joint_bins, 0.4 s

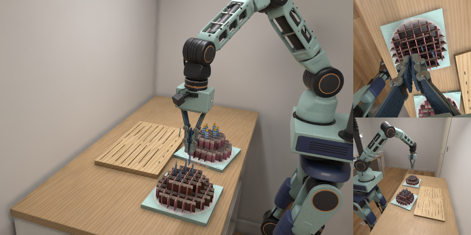R joints -19 38 39 91 -27 60 -20, 402 383 210, 1 0 -100, 100 -8 1, 1. Torso joints 433. Base. Camera 212 1281 669, 24 -90 -37, -96 -28 6

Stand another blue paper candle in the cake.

125 133 125 129 125 123 130 0 128 128 128 128
